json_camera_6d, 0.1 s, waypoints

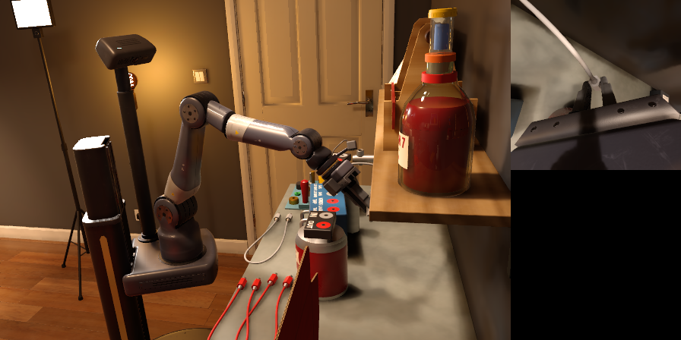R 285 91 1160, 69 71 -13, 19 -35 -92, 20. Base. Camera 733, -8 -94 -34
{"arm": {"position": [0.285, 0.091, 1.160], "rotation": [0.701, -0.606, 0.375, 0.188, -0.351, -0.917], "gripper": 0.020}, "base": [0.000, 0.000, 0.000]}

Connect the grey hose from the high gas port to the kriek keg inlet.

{"arm": {"position": [0.229, 0.066, 1.147], "rotation": [0.671, -0.741, -0.032, -0.081, -0.030, -0.996], "gripper": 0.000}, "base": [0.000, 0.000, 0.000]}
